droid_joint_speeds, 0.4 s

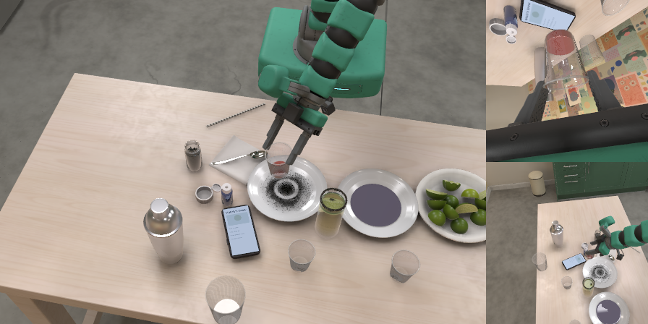R joints 0 2 -16 32 17 2 32, 569 -61 1193, 63 -34 -70, 52 85 5, 57. Torso joints 425. Camera 1307 2 2153, -58 -12 -80, -19 98 0

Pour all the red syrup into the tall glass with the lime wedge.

[-0.41, 0.04, -0.17, -0.04, 0.22, 0.07, 0.25, 0.49, 0.000]
